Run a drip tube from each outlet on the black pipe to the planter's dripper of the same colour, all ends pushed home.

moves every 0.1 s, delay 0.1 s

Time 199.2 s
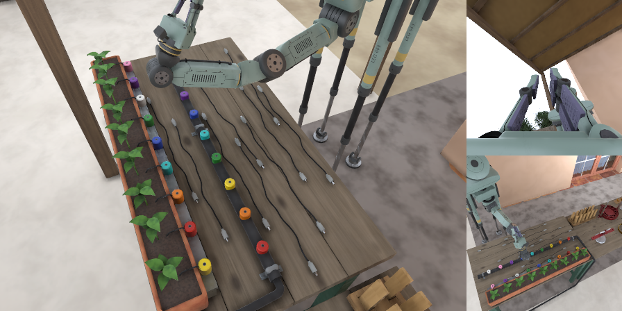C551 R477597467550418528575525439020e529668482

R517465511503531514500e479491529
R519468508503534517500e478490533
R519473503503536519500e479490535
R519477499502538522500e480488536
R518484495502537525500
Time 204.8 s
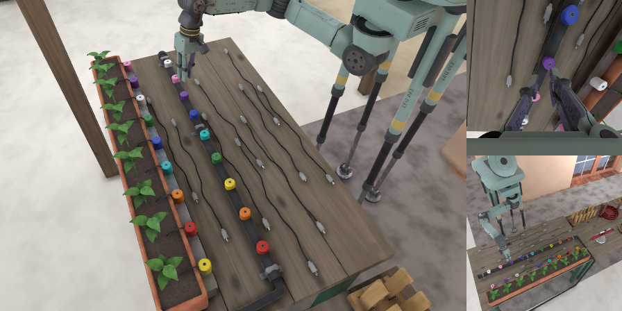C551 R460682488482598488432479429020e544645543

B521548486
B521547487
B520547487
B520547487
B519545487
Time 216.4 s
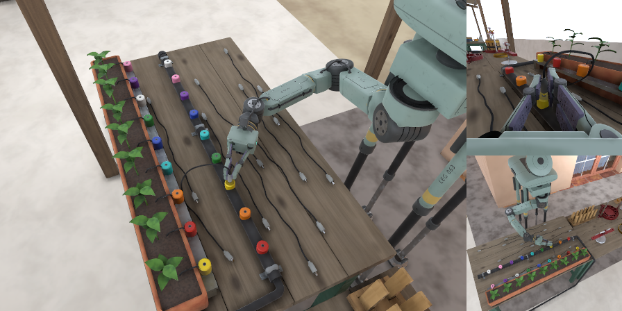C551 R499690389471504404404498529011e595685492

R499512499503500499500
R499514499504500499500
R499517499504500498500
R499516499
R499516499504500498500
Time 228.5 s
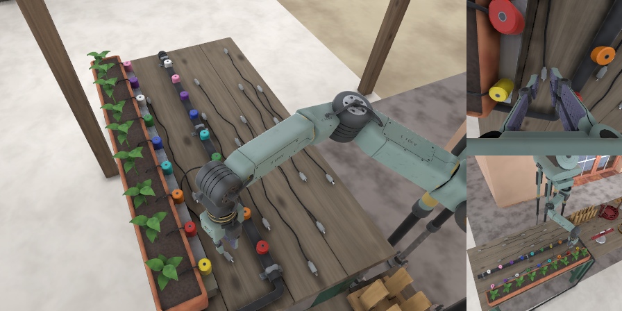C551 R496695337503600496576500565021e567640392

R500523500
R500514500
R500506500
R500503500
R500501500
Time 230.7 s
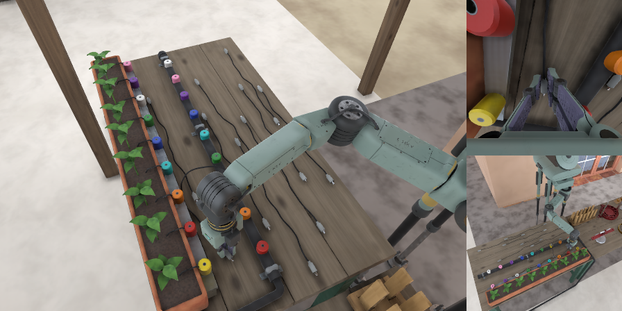C551 R495703337503600497576500565011e567642392

R493439491500486500500
R492450490499472501500
R493466491499457502500
R495478493498447502500
R496486494498445503500
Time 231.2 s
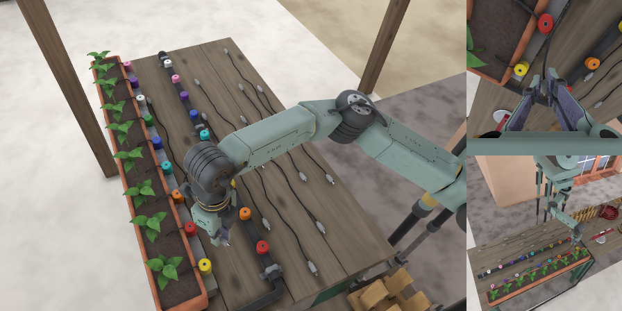C551 R492676334503600496555502583011e565632384

R496489494495446506500
R496490494490446511500
R496491494485448517500
R496492495481452523500e515532538
R496493494479459526500
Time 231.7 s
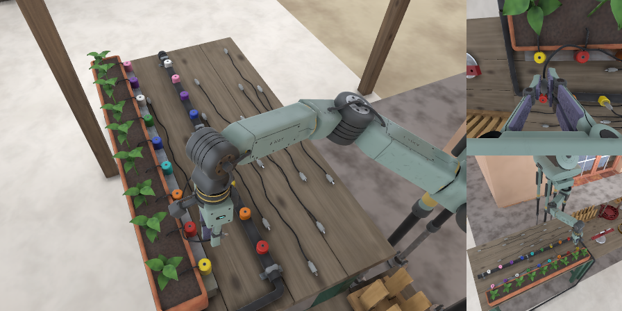C551 R490669330495598483454512588011e566635387

R496493495478465529500
R497493496481474526500
R498495497486483520500
R499497498492491512500
R499500499
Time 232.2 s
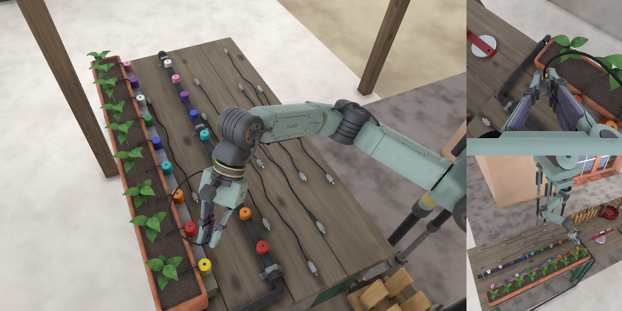C551 R488665328473579445412503547011e574656404

R500500500499499501500
hold
hold
hold
R500501500
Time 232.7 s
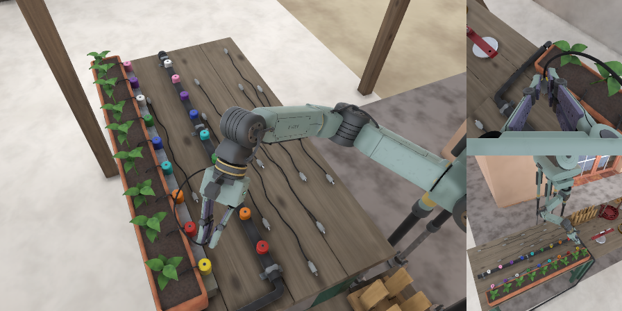C551 R488665328472576442410500544011e575658404

R501502497499498501500
R503506492495495502500e505504505
R505510486490491504500e508507508
R507512483484489506500e514511513
R508511481479489508500e517515515
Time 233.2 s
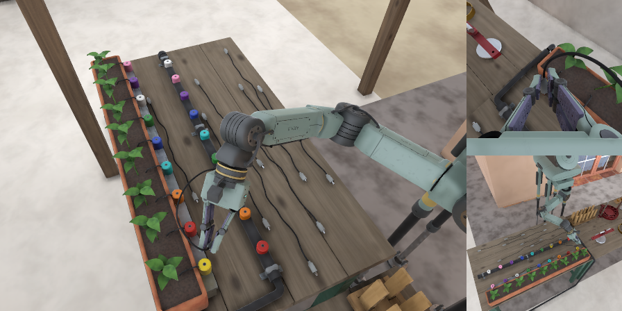C551 R489667325474572435408500538011e577660406

R506509484474492509500e521518517
R501507491472497510500e523520517
R496506500472504510500e526524517
R491506508474510510500e526525515
R489507513478512508500e525526512
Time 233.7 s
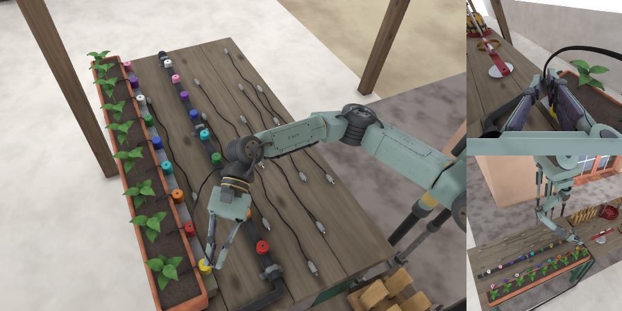C551 R491671318472533410405499530011e587669414

R488509515483512507500e519525507
R491509513488511506500e515521504
R494506509493507504500e510514502
R498503504e504505501
Re500501500
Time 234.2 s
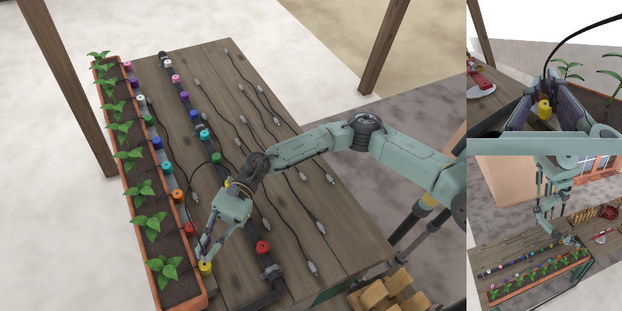C551 R486675324453505412412498547011e596680418

hold
hold
hold
R500505500
R500510501
R500512501
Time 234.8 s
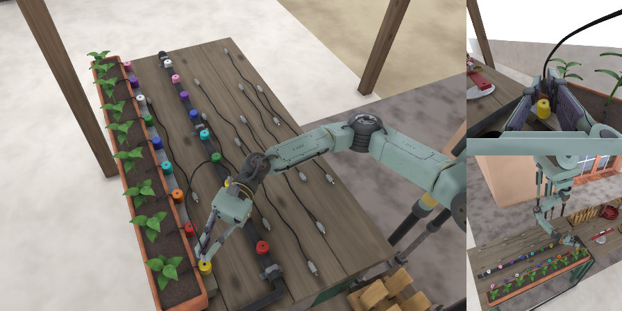C551 R486676325452504412412498548011e596680418

R500510500
R500509499501500499500
R500510499
R500511500502500499500
R500514500503500499500
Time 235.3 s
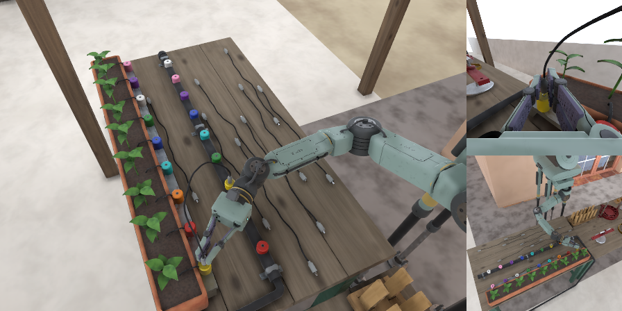C551 R486681325452504412412498548011e597683417

R500518500503500498500
R500521499504500497500
R500522499
R500520499
hold
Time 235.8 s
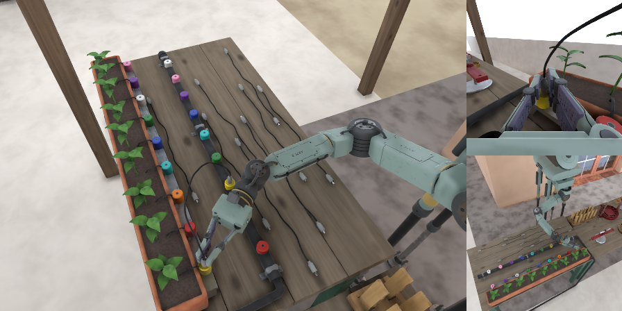C551 R486683325452504413412497548011e597685416

hold
R500512500503499497500
R500505501501499498500
R500501501500499499500
R500499501
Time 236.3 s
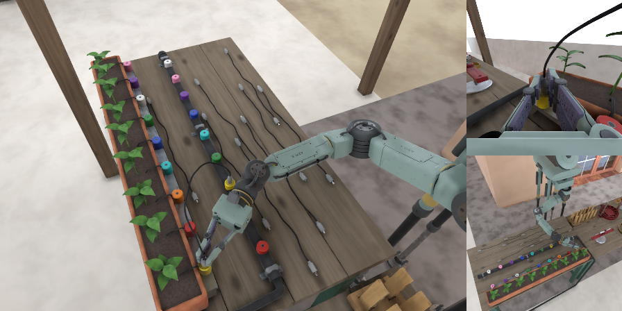C551 R486683325452503412412498548011e597686416

hold
R501498501
hold
hold
R500500500
hold
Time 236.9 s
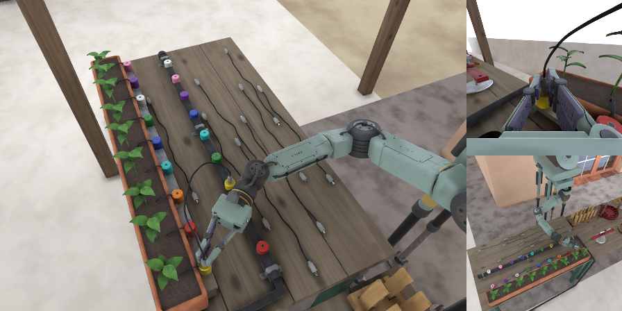C551 R486683325452504412412498548011e597685416

hold
hold
R500500500500500500510
R500500500500500500509
hold
hold
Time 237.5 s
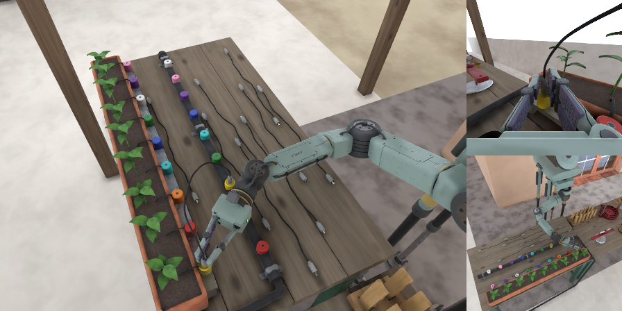C551 R486683325452504412412498548019e597685416

R501500503
R505500509
R508495519502500501500
R510484531507498503500
R509471539515496506500
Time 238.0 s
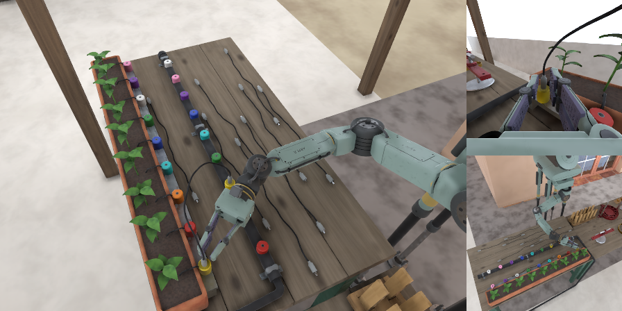C551 R488682330452505412412496548021e600685418

R504460542522494509500
R499455546530492511500
R496464552535490511500e492428500
R495478559538488510500e490434493
R496494564539488507500
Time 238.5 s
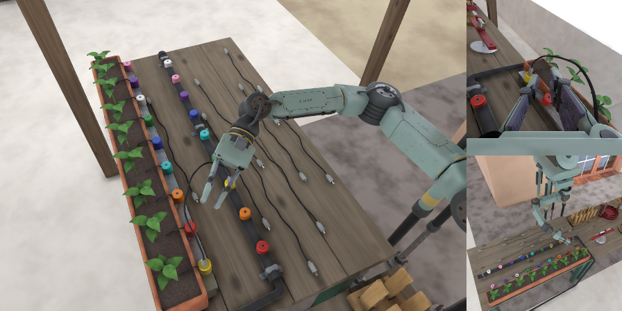C551 R489664351459535416411466529020e601657423

R497507567538489504500
R500518568535490501500
R502524567532491498500
R505527568530492496500
R509527564528493495500
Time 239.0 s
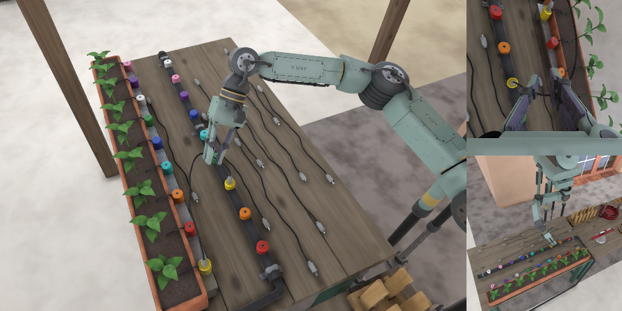C551 R488668385470578444411456486020e596637417

R512528565527494493500e495486491
R516527567526496491500e496487492
R520526576526500490500
R525527586526503490500
R500501503499500500500 B500500500
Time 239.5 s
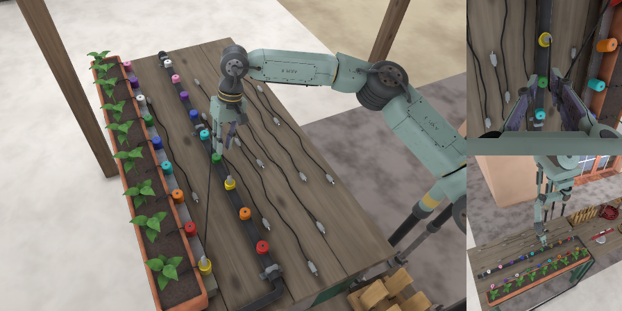C551 R494682407489597479414480452024e591632412

R495494496495504502500 B500500499
hold
hold
hold
R501502516503508500500
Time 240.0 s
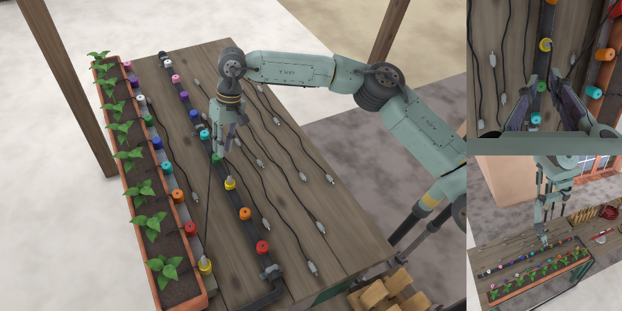C551 R494681404490596474417477449022e589633411

R501502515
R501502514
R501502513
R501502512
R501502511
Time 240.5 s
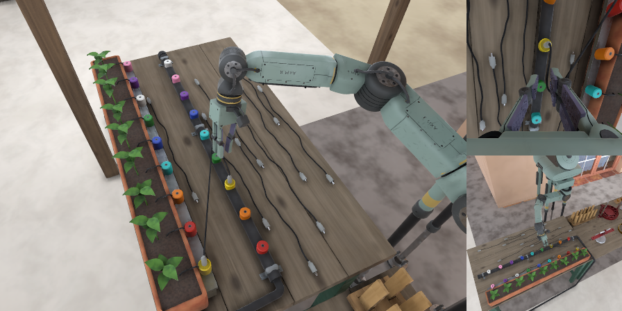C551 R494681403489596474416477451022e590632411

hold
R500502510
hold
R501502509
hold
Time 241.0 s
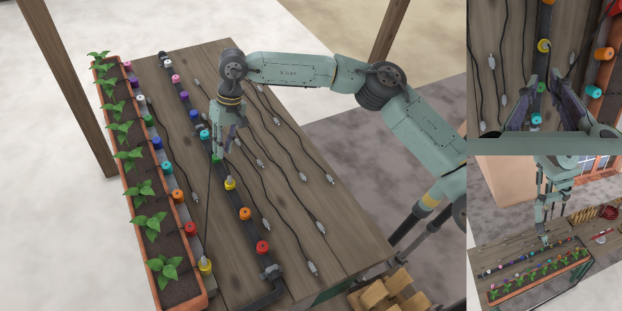C551 R494681403489596475415478451021e590632411

R501502509502504500503
R500502506
R500500501
R500497495
R500492490
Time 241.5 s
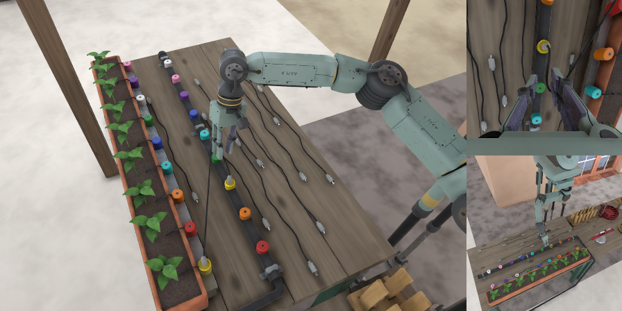C551 R494680402489596476415478452025e591631411

R499485487
R499479487
R499476491
R500475495
R499474498
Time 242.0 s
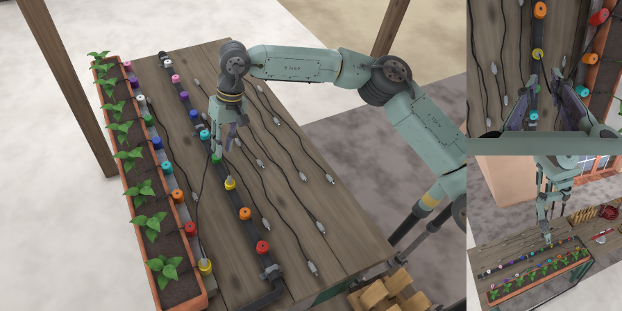C551 R494671397488597477414479454024e590627409

R499474501
R499475503
R499476504
R499482504
R499486505e499500499
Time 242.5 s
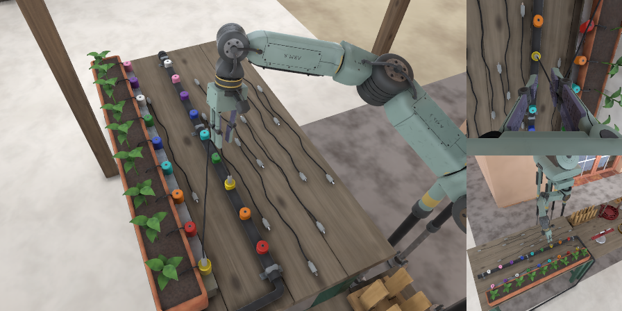C551 R494660396489597477414479454024e588623405

R500496501
hold
hold
hold
hold
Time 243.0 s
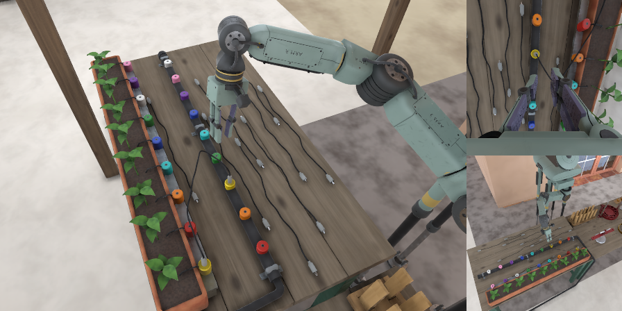C551 R494657397488597477414478454025e588623405

hold
hold
R499501502500501501500
R497501504500503502500
R496502507501505504500
